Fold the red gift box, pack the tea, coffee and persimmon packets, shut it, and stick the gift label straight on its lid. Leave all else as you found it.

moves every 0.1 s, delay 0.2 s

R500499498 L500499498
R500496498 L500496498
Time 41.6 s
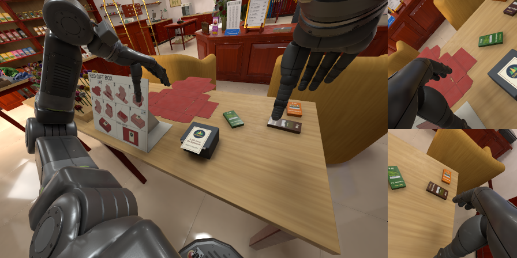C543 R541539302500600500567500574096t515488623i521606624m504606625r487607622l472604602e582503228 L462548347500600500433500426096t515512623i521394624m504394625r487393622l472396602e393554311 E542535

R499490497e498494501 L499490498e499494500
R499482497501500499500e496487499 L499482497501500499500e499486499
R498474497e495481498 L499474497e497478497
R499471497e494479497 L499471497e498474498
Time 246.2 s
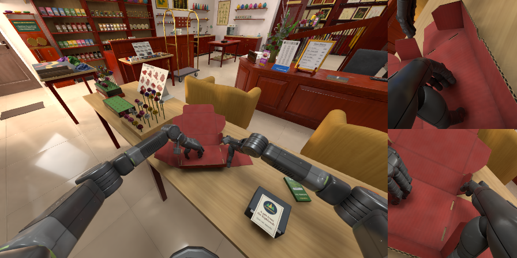C540 R542635357472596502502498600096t515464606i521630607m504630608r488631604l469625583e611595276 L502648362501600501402501481047t515482623i521421625m504419625r488419622l473417609e428598301 E502538

R500498500 Lt500497501i500500501m501501501
R500485500 Lt500498501
R499470501 Lt500499500i500499500
R495467510500504499500e495486515 Lt500501500
R490476519499509498500 Li500498500
R485489530498513497500 Lt500501500
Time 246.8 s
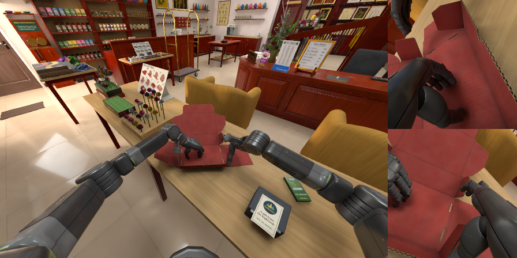C540 R542630357472596503502498600096t515464606i521630607m504630608r488631604l469625583e612593277 L502647362501600501402501481047t515482624i521422626m504420626r488419622l473417609e428598301 E502538

R482497536498516496500 Lt500502500i500497500
R481503538498517495500 Lt500503500i500496500
R481505538499517495500 Lt500503501m500499500
R485510534499514497500 Lt500504501i500496500
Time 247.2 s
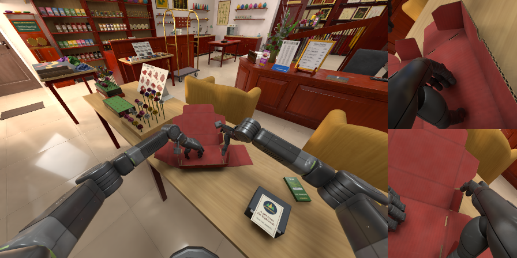C540 R537624367476597504518500598096t515464606i521630607m504630608r488631604l469625583e602590287 L502647362501600501402501482047t515483624i521422625m504420625r488419622l473417609e428598301 E502538

R489515527500509498500 Lt500505501i500496500
R494520517500505499500
R497520507501502499500 Lt499507501
R500515496 Li500496501m500499501
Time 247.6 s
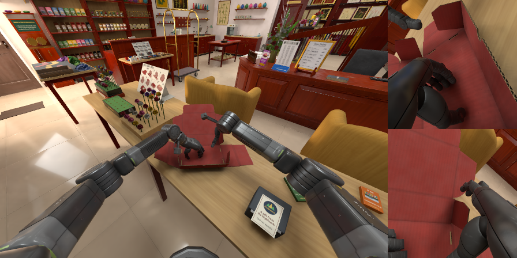C540 R532627380481598506536501593096t515464606i521630607m504630608r488631604l469625583e586590296 L502647362501600501402501482048t515483624i521420625m504420625r488419622l473417609e429598301 E502538

R501506488e509503495 Lt499508501
R501499485 Lt499508501
R501498484 Lt499509501
R500498484499499500500 Lt499510501
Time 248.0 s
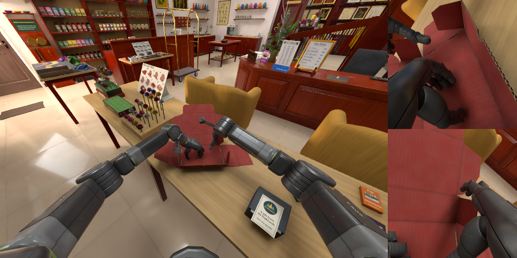C540 R531633380482598507538500593096t515464606i521630607m504630608r488631604l469625583e585593296 L502647362501600501402501482048t515483624i521420625m504420625r488419622l473417609e429598301 E502538

R501497484
R500497484497499501500 Lt500511501m500498500
R501497485 Li500496500
R501498485497499501500 Lt500512500
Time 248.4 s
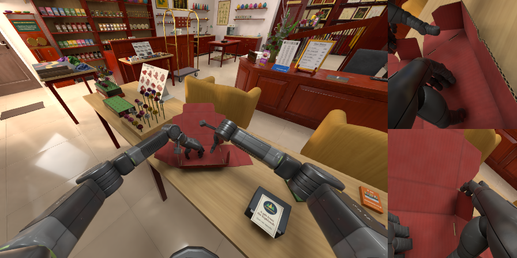C540 R531632374482598507537500593096t515464606i521630607m504630608r488631604l469625583e589593294 L502647362501600501402501482049t515484624i521420626m504420626r488419622l473417609e429598301 E502538

R502499485497497501500
R502500485497496501500 Lt500512500i500498500
R503501485497495501500 Lt500512500m499499500
R503503485498495500500m499500501 Lt500512500i500498500
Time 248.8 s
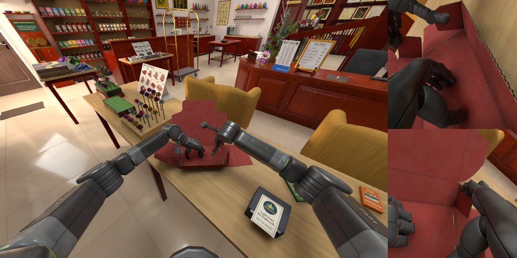C540 R532632368481598503535504594096t515464606i521630607m504630608r487631604l469625583e592594291 L502647362500600501402500482051t515485625i521418626m504419625r488419622l473417609e429598301 E502538

R504504485500495500500 Lt500513500
R503505485501494500500r500498501 Li500499500
R503506486501494500500m499500500 Lt500513500m500500501
R502504491r501498501
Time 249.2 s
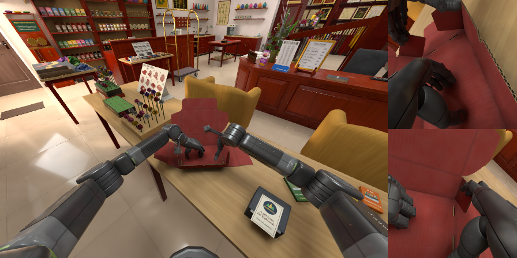C540 R533633362480598500529506596096t515464606i521630607m505631608r487632604l469625583e597595288 L502647362500600501402501482052t515485624i521419625m503419625r488419622l473417609e429598301 E502538

Lt500513500
Lt501513500m501500500
Rm499500500r501499501 Lt501513500
Rr500501500
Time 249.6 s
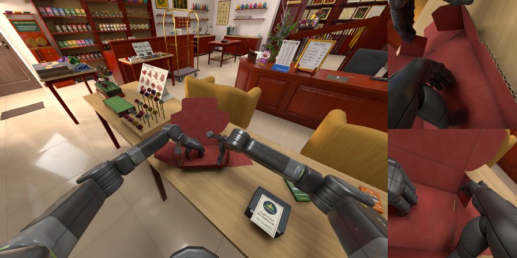C540 R534634358480598500523505597096t515464606i521630607m504631608r487630604l469625583e600596285 L503647362501600501402501482052t515486624i521419625m503419625r488419622l473417609e429598301 E502538

Li501500500
Rm501500500 Lt501514500
R498498500
R498498499
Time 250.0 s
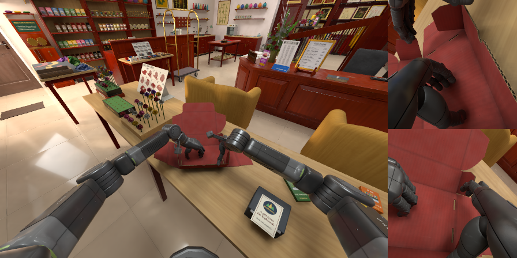C540 R534634358480598500524505597096t515464606i521630607m503631608r488631605l469625583e600596285 L503647362500600501402501482052t515486624i521419625m504420625r488419622l473417609e429598301 E502538

Re502496502 Li500501500
hold
hold
hold
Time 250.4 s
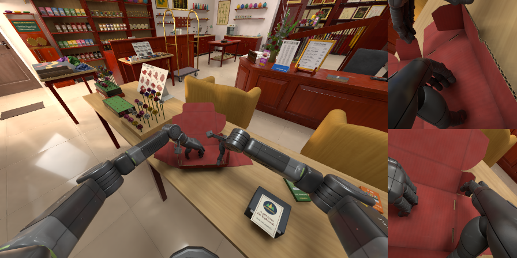C540 R534634358480598500524505597096t515464606i521630607m504631608r488631605l469625583e600595285 L503647362500600501402500482052t515486624i521419625m504420625r488419622l473417609e429598301 E502538

R498484500
R499469501
R500465506502501504500 Li500501500
R501475511503502508500
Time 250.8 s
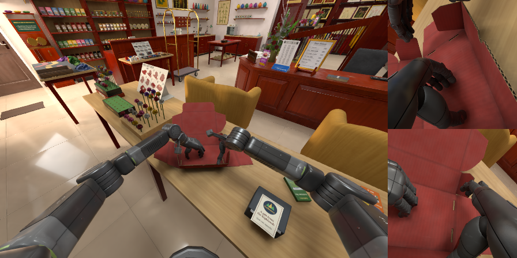C540 R534630358480598500524505597096t515464606i521630607m504631608r488631605l469625583e600594286 L503647362500600501402500482052t515486624i521419625m504420625r488419622l473417609e429598301 E502538

R502488517505503513500 Lt500508500
R502496521506504516500 Lt500497500i500503500m500502500
R503502523507505518500 Lt500491499i500506500m500503500
R503503524508506518500 Lt501487499i500507500
